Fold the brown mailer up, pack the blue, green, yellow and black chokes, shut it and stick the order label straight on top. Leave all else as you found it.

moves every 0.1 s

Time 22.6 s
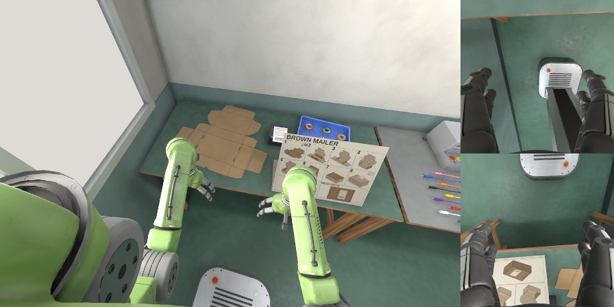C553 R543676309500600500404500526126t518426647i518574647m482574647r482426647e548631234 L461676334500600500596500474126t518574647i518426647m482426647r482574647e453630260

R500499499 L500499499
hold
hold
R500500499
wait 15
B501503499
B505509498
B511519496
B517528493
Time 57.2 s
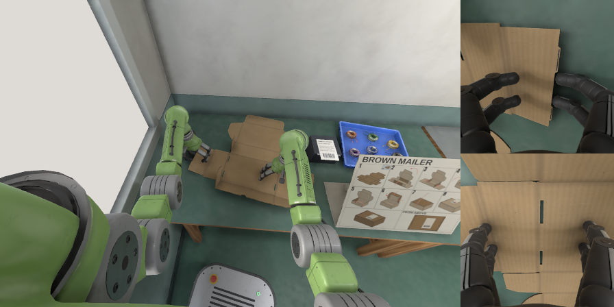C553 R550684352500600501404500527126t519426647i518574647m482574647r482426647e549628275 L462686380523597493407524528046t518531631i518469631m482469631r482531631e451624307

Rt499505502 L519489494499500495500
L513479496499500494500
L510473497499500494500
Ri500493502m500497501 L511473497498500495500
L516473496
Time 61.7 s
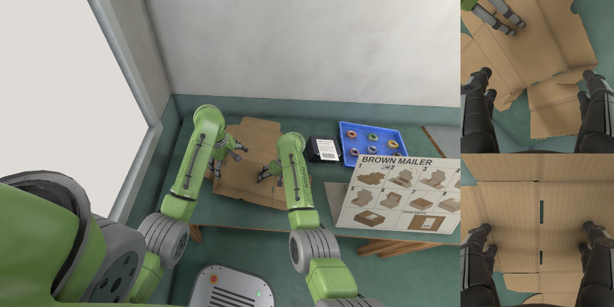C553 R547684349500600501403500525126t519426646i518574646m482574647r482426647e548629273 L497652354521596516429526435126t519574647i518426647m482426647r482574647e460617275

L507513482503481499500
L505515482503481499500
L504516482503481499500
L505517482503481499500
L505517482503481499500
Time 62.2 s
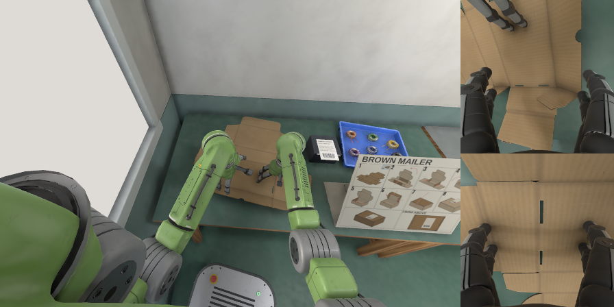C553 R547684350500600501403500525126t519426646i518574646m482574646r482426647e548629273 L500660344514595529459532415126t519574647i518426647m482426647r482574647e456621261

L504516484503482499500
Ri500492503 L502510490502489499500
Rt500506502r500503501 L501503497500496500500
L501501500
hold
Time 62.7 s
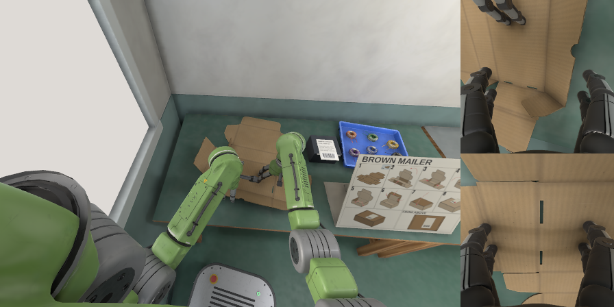C553 R547684350500600501403500525126t519426646i518574646m482574646r482426646e548629273 L500664340509594533475534410126t519574647i518426647m482426647r482574647e453622257

Rr500503502
hold
Rt499506503
Rm500497502 L500501501
Rr500503501
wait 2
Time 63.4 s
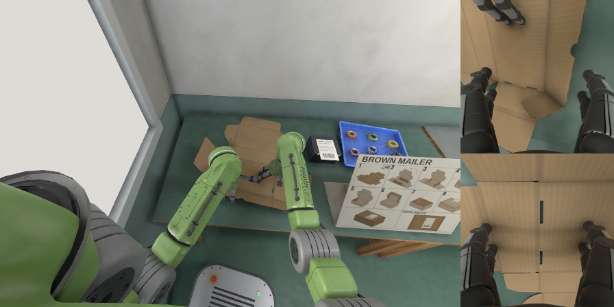C553 R547684350500600501403500525126t518426647i518574646m482574647r482426647e548629273 L500664340510594533474534410126t519574647i518426647m482426647r482574647e453622257

Rm500497501 L501515501
L502527503500499500500
L504523512499499500500
Ri500492504 L507509522497500501500
Rt500505502 L508500525491500503500
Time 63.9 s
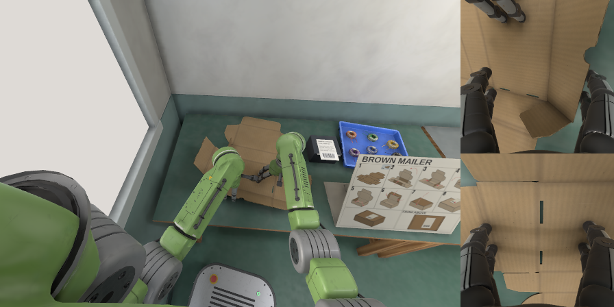C553 R547684350500600501403500525126t518426647i518574647m482574647r482426647e548629273 L502672344509595531475532409126t519575646i518426647m482426647r482576646e456624261

L508495525485500504500
Ri500492503 L508496526482500505500t500496502r500495502
Rt500505501r500502500 L508500525482500505500t500494503r500494503
Ri500492502m500497500 L506506520484499504500t500493503r500493503
L504512513487499503500t500492503r500492504
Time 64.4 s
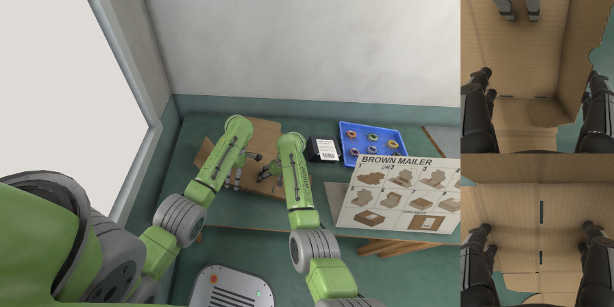C553 R547684350500600501403500525126t518425646i518574647m482574647r482426646e548629273 L504672355500600498474498404126t518579645i518426647m482426647r482579645e469615287

Rt500505502 L501519503493500502500t500491503r500491504
L499524495498500501500t500490504r500489504
L498527490t500488505r500487505
L498528490t500485506r500483507
Rm500499501 L499521496t500483507r500482507
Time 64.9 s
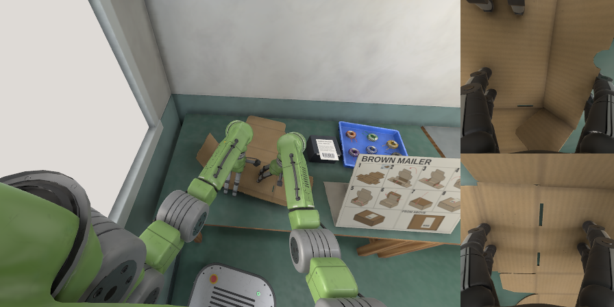C553 R548684350500600502404499527126t519424646i518574647m482572647r482425646e548629273 L503681351497600491473490404126t518581643i518426647m482426647r482579644e470615290

Rr500504502 Lt500481507r500482507
Rt499507503 Lt501482507r500484506
Rt499508503i500493502m500501500r500506503 Lt501483506r500486505
Lt502483506
Rt499509503i500494502m500502500r500507503 L504506502t502483506
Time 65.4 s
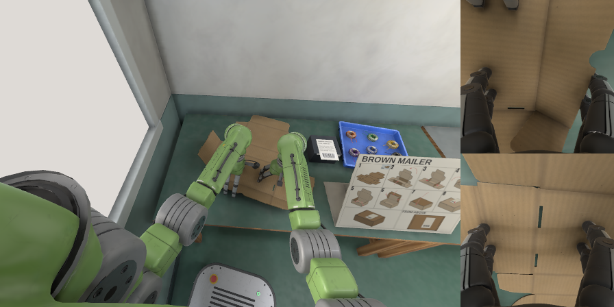C553 R548684350500600502404499528126t518424646i518573647m482572647r482424646e549630273 L502682351498600492472492404126t518576646i518426647m482426647r482573647e469617288

Rm500502500 L504510501t502483506
Rm500502500r500507503 L504512500t501482506
Rt500509503m500503499r500507503 L504512500i500501500
Rr500508503 L504513501t501481506r500489504
Ri500494503 L504512502t502481506i500503501
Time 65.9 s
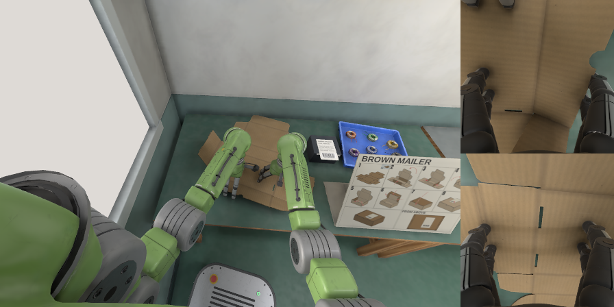C553 R548684351500600502404500527126t518425646i518573646m482573647r482425646e549630274 L502684350498600495471495404126t518576646i518423645m482423646r482573647e468619287

Rm500503499 Lt502480506i500504501m500503501
Rt500509504i500494503m500503499 Li500505502m500504502
Rt500509503 Lt502480506i500506503m500505502r500490504
Ri500494502r500508502 Lt502480506i500507503
Rm500503499 L505510503t502479506i500508503m500506503
R492514491498492500500m500503498 L503510496497494500500t501479506m500507503
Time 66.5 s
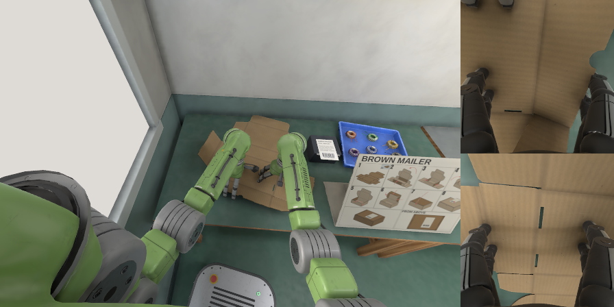C553 R548684351500600502404500527126t518425646i518574647m482574647r482426646e549630274 L502684350498600496471496404126t519576646i518423645m482423645r482574647e468619286

R487514484498486500500t501509503 L500510488497491500500i500509503
R489513486498487500500r500507503 L497509481497489501500i500511505m500510504r500492503
R494513493498492500500t501511504i500494502 L496508477497488501500i500514506m500513505
R497514496 L498508485497490501500t503485504i500516506m500515506r500497501
R498515497t501512504 L502508496t503489503i500518507m500518507r500499500
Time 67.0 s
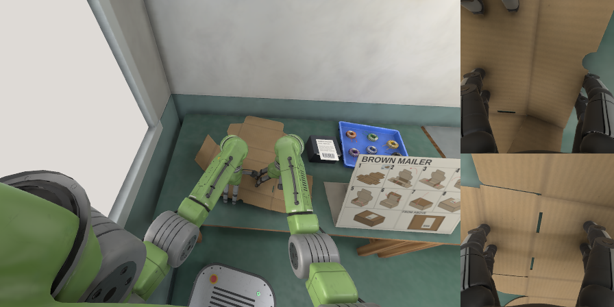C553 R545684347500600501401500512126t518424646i518575646m482576645r482426646e548631271 L500684343500600496482496402126t518566649i518419643m482418643r482566650e464620278

Rm500500501r500508503 L503503501499498501500t503492502i500519507m500519507r500505498
Rt502512504i500493503m500499501 L504496501502501500500t503493502i500520507m500520507r500506497
L504491501504504499500t503494502i500518506m500518506r500506497
Ri500492503m500498501 L504487502506505499500t502496501r500505498
Rt501512504 L504481506509503498500t501499500i500494498m500495498
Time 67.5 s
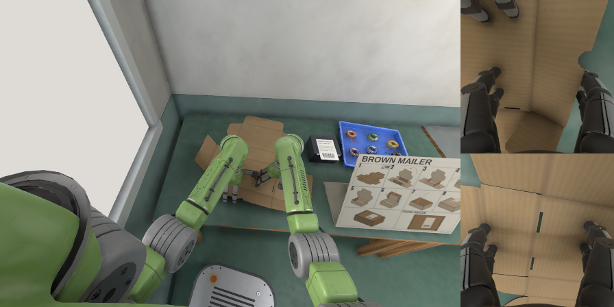C553 R545684348500600501401500512126t518424646i518575646m482576646r482426646e547630271 L501681343501600503475503403109t520564650i518439651m482438650r482572647e463620275

Rt501513504m500497501 L505476510513501497500t500502500i500488497m500489497
L505475515512500497500t500504499i500488496m500488496
Rr500509503 L505480518509499498500t499505499
Ri500491503m500496501 L506487521504499499500t499505498
Rt501513505i500491504 L506493522499499500500t499504498
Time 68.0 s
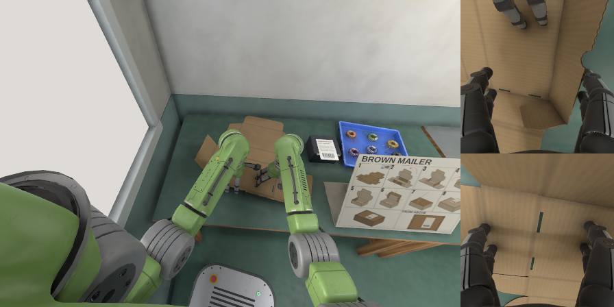C553 R545684348500600501401500512126t518425646i518575646m482576646r482426646e547630271 L504670351505598519475520405126t519572648i518427647m482426647r482574646e462619274

Rt501514505i500490504 L505498519496500501500t499502499
Rm500495502 L504501515495500501500
Rr500508503 L502501508496500501500
Ri500489504 L501501504
Rm500494503 L500501501t500497501r500498501
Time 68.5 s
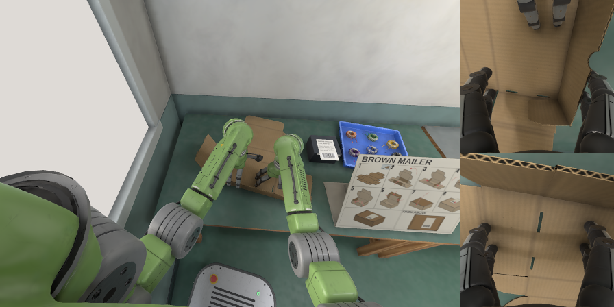C553 R545684348500600501401500512126t519425647i518575646m482576646r482426647e547630271 L505670357504599513474514404126t519576646i518426647m482426646r482575646e466616282

Lt500496502
Ri500488504
R499516495m500493503 L500498503503502499500t500496502
R499518495 L500496506506504498500r500498501
Rt500514504i500488505 L501499509504504499500t500495501
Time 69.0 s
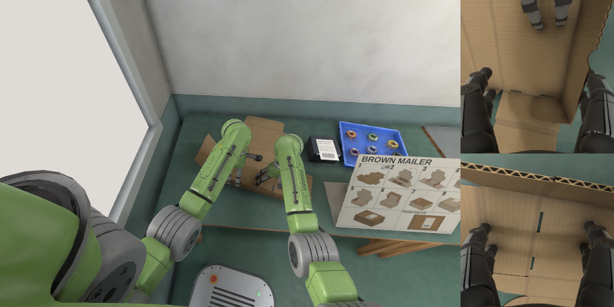C553 R545684348500600501401500513126t519425647i518575646m482576646r482426647e547630271 L506668358506598518471519406126t519575647i518426647m482426646r482575646e466617281

R499518495m500492503 L502504511498502501500
Ri500487505r500507503 L502505509t499496501r500497501
hold
L499503502499501500500
Ri500486505m500491503 Lr500497501
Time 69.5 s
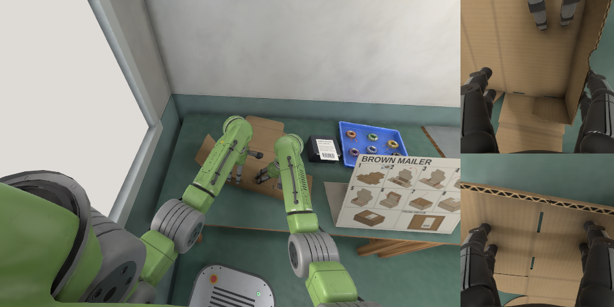C553 R545684348500600502401500513126t519425646i518575646m482575646r482426647e547630271 L507669361505599515470516406126t519574646i518426647m482426646r482574646e467616285

Ri500486504
hold
Ri500486504r500507502 L499505502
Ri500485504 L499509503
Rm500491502 L499514503498501501500t499497502
Ri500485505m500491503 L500518503494501502500
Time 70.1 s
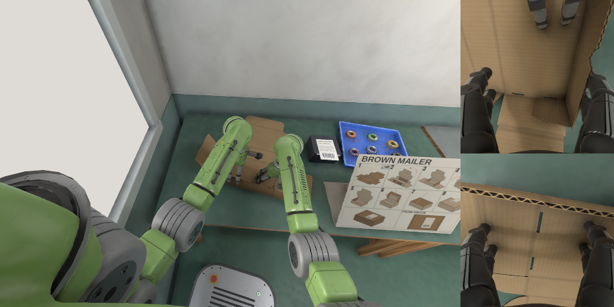C553 R545685348500600502401500513126t519424646i518575646m482575646r482426646e547630271 L506671361505599513470514406126t518574647i518426647m482426646r482574646e468616286

Rm500491503 L499522499489500504500
Rm500491503 L497523493487500505500
Rt500515504 L495524488489500504500
Ri500484506 L495523486493500502500t500497501
Rt500515505 L497517489497500501500
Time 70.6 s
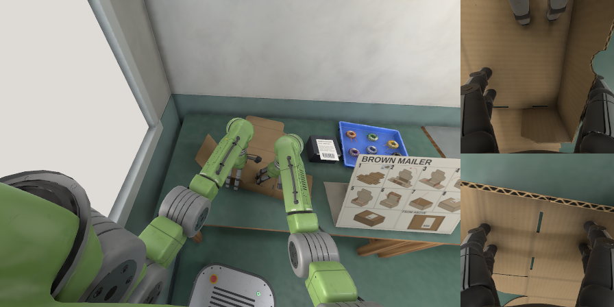C553 R545685348500600501401500513126t519425646i518575646m482574646r482426646e547630271 L505680357499600494469494405126t518574647i518426647m482426646r482573647e471615292

Rt500516505m500490504 L498511495499500501500
hold
Ri500484505 L500508500t501497501
Lr500499501
Ri500483505 L499511499
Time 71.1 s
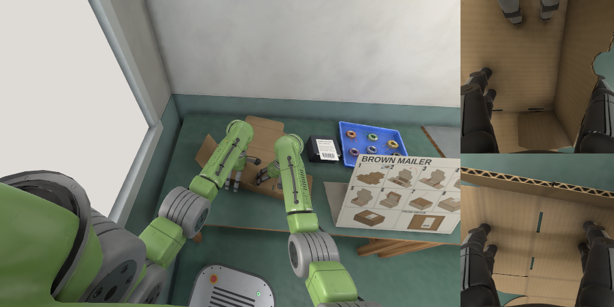C553 R545684348500600502401500513126t518425646i518575647m482574647r482426646e548630271 L504681356498600493469493405126t518573647i518426647m482426646r482575646e471615292

L499514497
Rt500517505m500491503 L499516497
L499516497r500495502
Rr500507503
Lr500493503
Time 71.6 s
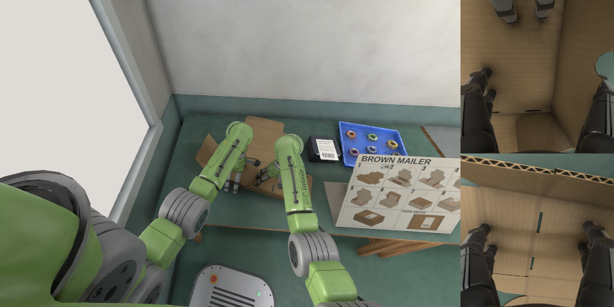C553 R545685349500600502401500513126t518425646i518574647m482574647r482426647e548630272 L504682355498600492469492405126t519576645i518426647m482426646r482577645e471615292

Lr500492503
L500514501t500494503r500492504
Rt500518506m500492503 Lr500492504
Lt500493503r500492504
Lt500492503r500490504
Rt501518505i500483504 L501515502500500500500
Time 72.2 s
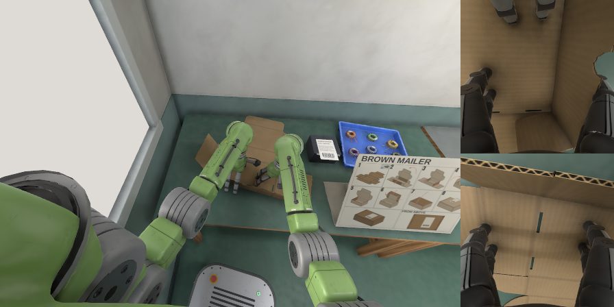C553 R545684349500600502401500513126t518425647i518574647m482574647r482426647e548630272 L504682355498600492469492405126t519574646i518426647m482426646r482576646e471615293

L502515505499500500500t500493503r500489504
L502516507498500500500r500490504
Rm500492502 L502516506498499500500
R496518491498498501500i500483505 L498516497499498500500r500491504
R493518487498495501500 L493517486499496500500
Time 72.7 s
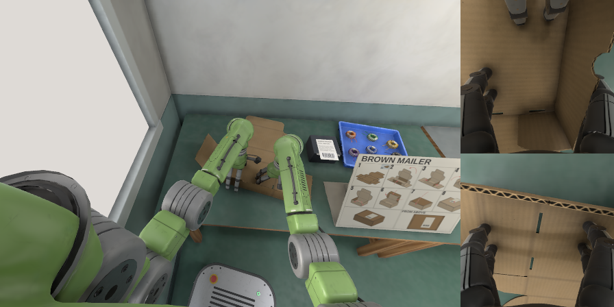C553 R545684348500600502401500512126t518424646i518573646m482572647r482425647e547631271 L504682356498599488470488405126t519572647i518426646m482426646r482572647e472613296

L493516488499496500500m500498500r500494503
R497518493i500484505 L497516495500497500500t499497502r500494503
Rm500495502r500509503 L499515499r500494503
R498518494498498500500t501519505m500496502 Li500503502m500505502
Ri500485505 Lt500496502i500503501m500506502r500493503
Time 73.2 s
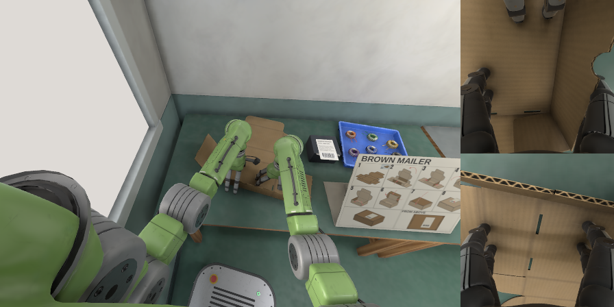C553 R544684348500600502400500510126t518425646i518573646m482572647r482425646e547631271 L504682355499599487472488405126t518574647i518424646m482422645r482574647e471614294

R498518494r500509503 Li500504502m500507503
Ri500485506m500497502r500509503
L499514500502498500500t501494502m500507503
R497519494499499500500t501518505m500497501 L500512502505499500500m500508503
R498519495i500485505 L501512503505500500500i500503501
R498518495500500500500t501514504i500488503m500497500r500508502 L501513503503502500500i500500499m500502501
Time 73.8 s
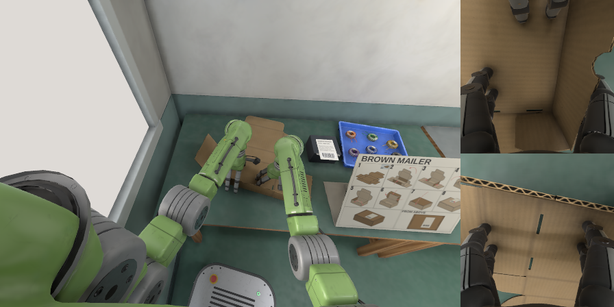C553 R545684348500600503400500510126t519425646i518574647m482572647r482426647e547631271 L504682356499600491472491405126t519573647i518428648m482430648r482574647e471614294

R502503497499504501500t500511501i500490500m500494499r500509500 L501515502499502500500i500498499m500497499
R506483499499509502500t500514501i500488500m500489500r500512500 L500516500497501501500t500497501r500493502
R510464502500512503500i500490499m500490499r500511499 L499516498498500501500t500498501
R512452503500513503500t500507499i500492499m500490500r500510500 Lm500498499r500494502
R512460488499510503500i500491499m500490499r500511499 L497515495499500500500t500499501
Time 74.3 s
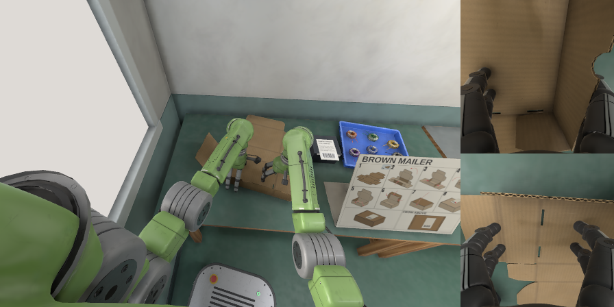C553 R548672346497600502403496525104t518440647i518560647m482560647r482441647e549626270 L504682356498599489470489405126t519573647i518425646m482425646r482571647e471613295

R512473471499507502500t500505499i500490499m500489500r500512500 Lr500497501
R512486459t500506500i500489500m500489500r500511500 Lt500498501i500502500r500497501
R511494454t500508500i500488497m500488496r500512495 Li500502500r500498501
R510499451t500508500i500489494m500490494r500505499 Lt499497501i500503501m500502501
R509501452t500508500i500494497m500495496r500505495 Lr500499501
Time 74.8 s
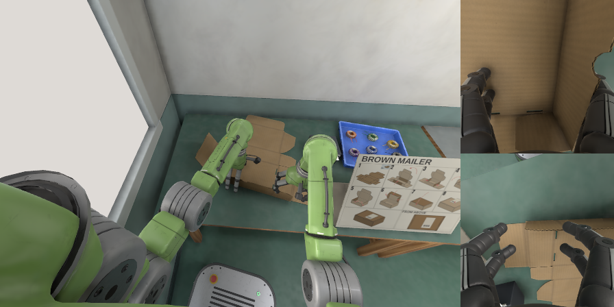C553 R554663326495600503405494531076t518450647i518542644m482542644r482458644e550625252 L504682356498599489470489405126t519575646i518425646m482424646r482572647e471613295

R508513461t500508497i500498497m500498498 Lm500503501
R507528473i500496499m500495499r500505499
R507538488t500515499i500476493m500476493r500524493 Li500503502r500497502
R507539502t500499501i500504504m500504504r500496504 Lm500504502
R509527515500500501500t500495502i500511506m500512506r500489505 Lt501496502m500505502
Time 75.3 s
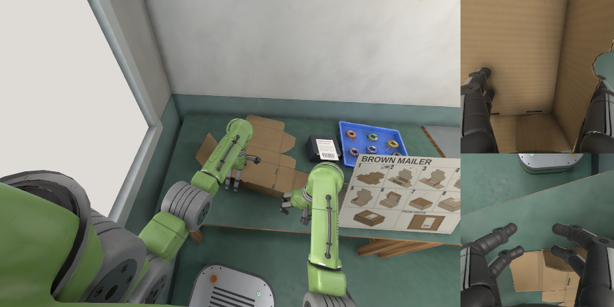C553 R558677314495600502405494531047t518464645i518528640m482527640r482472640e550633240 L504682356498599489470489405126t518574646i518425646m482424646r482576646e471614295

R512511525501500503500t500493500i500515505m500515505r500485505 Li500504502r500494503
R511502532502501505500t500492501i500511502m500511502r500489502 Lm500505502r500493503
R508502534502501506500t500489501i500512501m500512501r500488501 Lm500505502r500493503
R501502534502500506500m500513501 Li500504501r500493503
R493502534502500505500t500494500m500512500 Lm500505502
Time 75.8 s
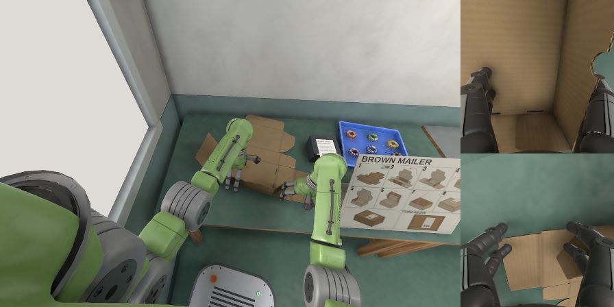C553 R562680329486599504406485531088t518448647i518552647m482551647r482448647e553632253 L504682356498599489470489405126t519573647i518426647m482425646r482575647e471613295

R488502533m500509500 Lt500498501
R487501532501500501500
R481500525 Li500503501r500493502
R475500515m500497500
R470500501i500504499m500495500
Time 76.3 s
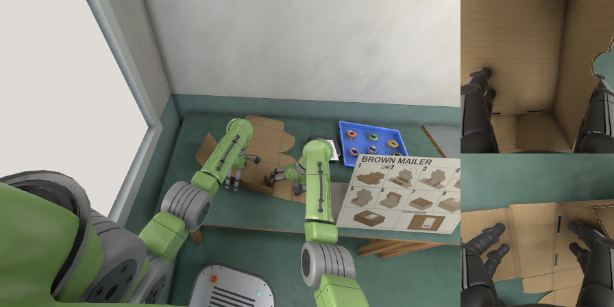C553 R553680343483598505406482531090t518446647i518552647m482559647r482446647e553630265 L504682356498599489470489405126t519574647i518426647m482426646r482572647e471613295

R470500490 Lm500505502
R479501487i500504499 Lt499497501r500497501
R489501492
R495502496 Lm500506503r500498502
Ri500506500 Lt500496502r500497502
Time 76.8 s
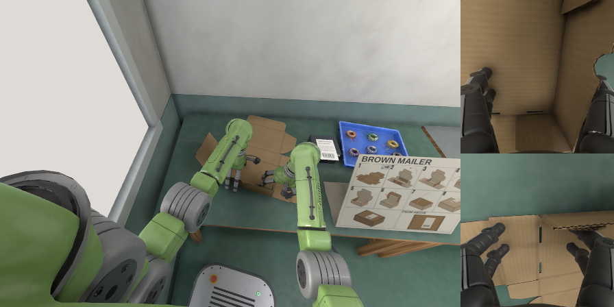C553 R545680339483598506407482532088t518446647i518550647m482555647r482446647e550631260 L504682356499599490469490406126t518575646i518427647m482425646r482574646e471614294

Ri500508500 Lt500495502r500497502
Ri500508499 Lm500506502
Ri500509499 Lt500494503i500502500r500494503
Ri500510499 Lt501495503r500493503
Ri500511499 Lt501494503i500501500r500492503
R499501499
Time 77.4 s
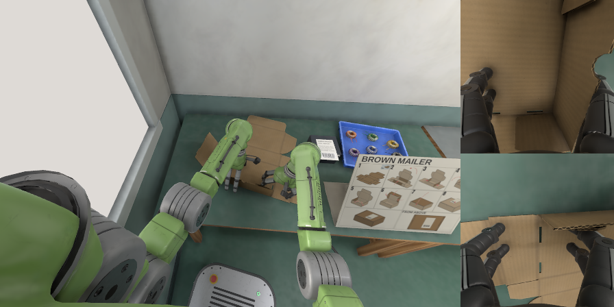C553 R544680339483598506407482532089t518446647i518551647m482555647r482446647e550631260 L504682356499599489468490406126t519575646i518427647m482426647r482575646e471614294

R504497504i500512498 Li500499500r500493503
R512491511i500512498 Lm500507502
R519483514 Li500499500
R523479511 Lr500496501
R523478504i500499500
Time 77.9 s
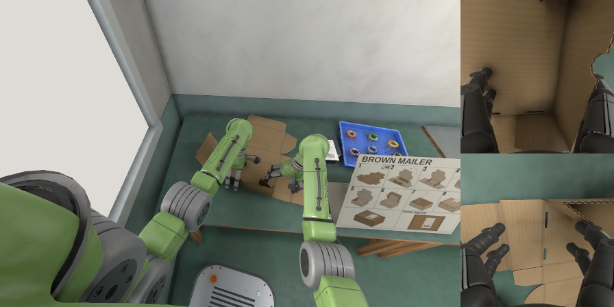C553 R552674343483598506407482531100t518446647i518562646m482555647r482446647e553627265 L504682356499599489469489406126t519573647i518427647m482426646r482572648e471614295

R521478500t500502500i500497501m500499500r500501500 Lr500497501
R518486513501500503500t500508500i500490501m500493500r500507500 Lt499497502r500499501
R517496533502500507500t500511499i500486501m500489499r500511498 Lt499497502r500500501
R516508543t500508499i500487501m500489497r500512496e514481535 Lt499497501i500499500r500500501e500506499
R515516543t500505498i500488497m500488491r500512490 Lt500496501i500499500m500507503r500499500
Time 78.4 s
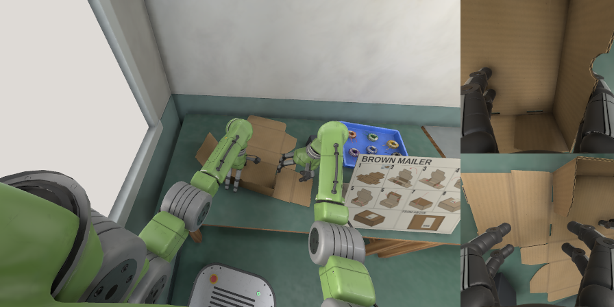C553 R561669354477597507408476530078t518456646i518550647m482545646r482456645e559621276 L504682356499599489469489406126t518574647i518426647m482426646r482573647e471614295

R513523536500500496500t500503498i500488492m500487485r500513486 Lr500499500
R512527530499500492500t500504495i500488486m500490487r500505492 Lm500506503
R510530527498500490500t500506492i500490487m500497493r500503493 Li500498499
R510530527498501489500t500509488i500496494m500499498r500501497 Lt500498501
R507522518499501492500t500504493i500497496
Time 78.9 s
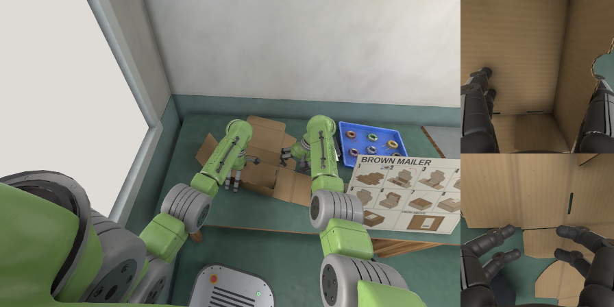C553 R568683370488599503406488531052t518465637i518532632m482532631r482468631e561614293 L504683356499600490469490405126t518574647i518426647m482426647r482574647e471615294

R503510508500500496500t500501496r500501499
Rt500501498 Lt501497501
Rt500503497
Rt500502502i500496499m500496498r500505499
Rt500499502i500501500m500500499r500501500
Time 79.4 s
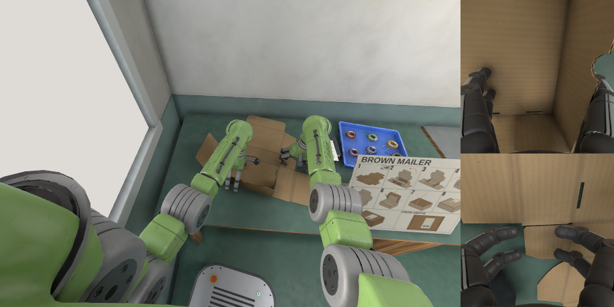C553 R569686372491600503405491531046t518468631i518531630m482532631r482469631e560613295 L504683356499600490469490405126t519573647i518425646m482425647r482574646e471615294

R499501501t500501499r500499500 Lm500508503
R499502502i500502501
hold
Lt499497501
Lt499496502i500500501
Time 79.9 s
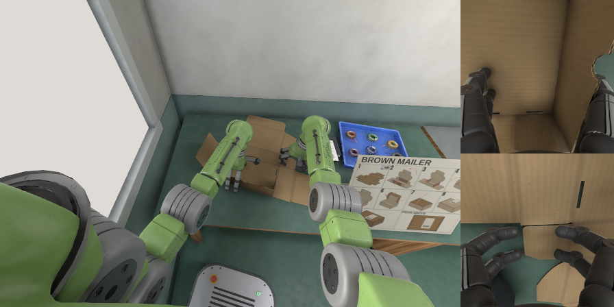C553 R569686372491600503405491531046t518469631i518531631m482531630r482469630e560613296 L504683356499600491469491405126t519573647i518425646m482425647r482574646e471615294

Lm500509502
R501498501 Li500501500
R503493504500501500500 Lm500509503
R504494506500502500500 Lr500497501
R502504504
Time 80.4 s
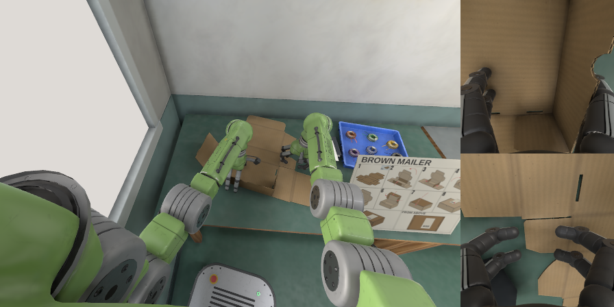C553 R570684374491600503406491533046t518469631i518531631m482531630r482469630e561611297 L504683356499600490469490405126t518573647i518426646m482425646r482573647e471615294

R501514501 Lm500509503
R500513500
R499508501 Lr500499501
R495503502 L498513495m500510504
R492502502 Lt501496502r500499501
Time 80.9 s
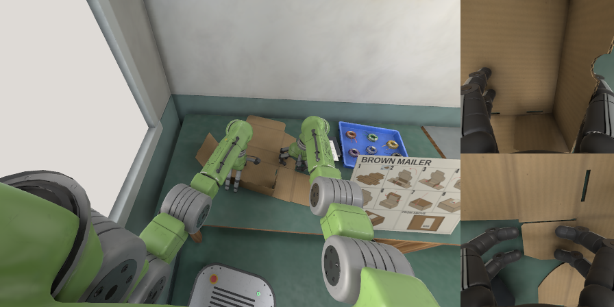C553 R569689374492600503406491533046t518469631i518531631m482531630r482469630e561611298 L504683356499600490469490405126t518573647i518426646m482425646r482574647e471615294

R491502502
R493501502 Li500501501
R495500502
R496498501 Lt500497501
R497495501r500502501
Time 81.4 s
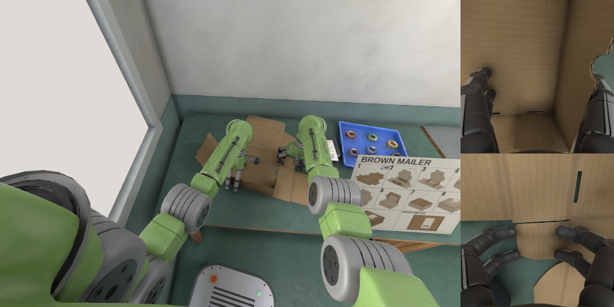C553 R567688375492600503406491533049t518466631i518531631m482531630r482467631e559610299 L504683356499600490469490405126t519573647i518426647m482426646r482574647e471615294

R497491501t500504499r500503500
R496486501t500503500r500502500 Lt499498501i500501500m500510504
R494483502501500502500t500504499i500496499m500497500r500505499
R492480503502500505500t500506498i500492497m500493498r500508497 Lt499499501
R489479503502500507500t500508497i500490496m500491497r500511496
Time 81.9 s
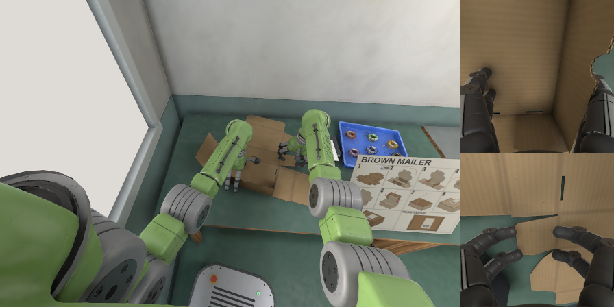C553 R565679375488599505406487532044t518466632i518526629m482527629r482472630e559610297 L504683356499600491470491405126t518574647i518426647m482425647r482574647e471615294

R485479505502500508500t500504499i500503501m500502501r500498501 Lm500511503r500499500
R481481506503501509500t500503499r500495502
R481482507503501509500t500498501
R480486507503500509500 Lt501497501
R478489509503500509500t500499500 Lm500511504
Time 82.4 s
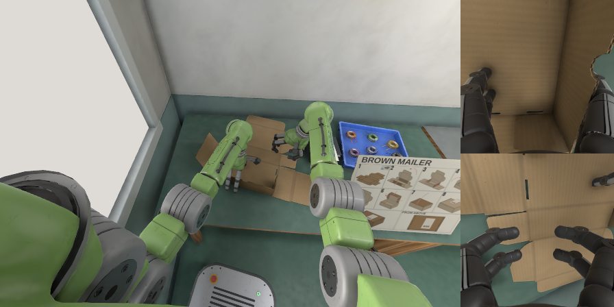C553 R556671378474596510409472532045t518470631i518530631m482530631r482469631e559608296 L504683356499600490470491405126t518575647i518426646m482426646r482573647e471615294

R477494508502500507500
R477499508501500504500
R477505508t500502500i500499500m500499500r500501500
R480510507t500505499i500495498m500495498r500505498 Lm500512504
R484514506t500505500i500496500m500496500r500504500
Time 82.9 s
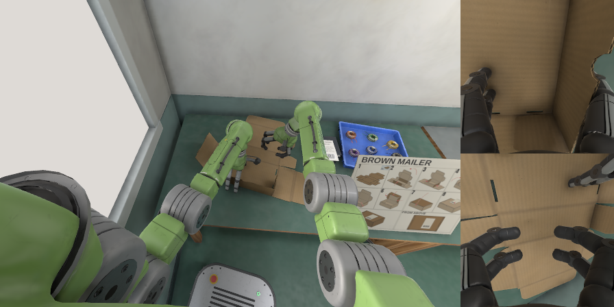C553 R543672383468594511411466531040t518472630i518528630m482528630r482472630e556606299 L504683356499600491470491405126t519575646i518426646m482425646r482574646e471615293

R486516505t500502499i500497499m500497499r500503499
R487517505t500506498i500490497m500490497r500510497
R489517504t500501501i500497501m500497501r500503501 Lt499497501r500499501
R491517503t500502501i500496501m500496501r500504501e496501504
R494516502t500501502i500499502m500499502r500502502e497501504
